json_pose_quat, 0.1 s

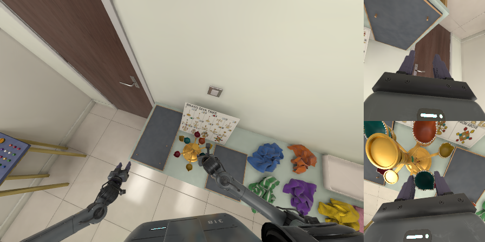R 275 -149 247, 31 2 -95, 5 -100 0, 50. L 273 361 240, 67 0 -74, 0 100 0, 47. Base. Head -6 69. Camera 216 -6 1078, 36 -4 -93, -10 -99 0
{"right": {"position": [0.275, -0.149, 0.247], "rotation": [0.004, -0.987, -0.027, -0.157], "gripper": 0.050}, "left": {"position": [0.273, 0.361, 0.240], "rotation": [0.360, 0.001, 0.933, -0.001], "gripper": 0.047}, "base": [0.000, 0.000, 0.000], "head": [-0.101, 1.200]}

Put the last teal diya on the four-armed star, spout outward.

{"right": {"position": [0.276, -0.149, 0.242], "gripper": 0.062}, "head": [-0.098, 1.200]}
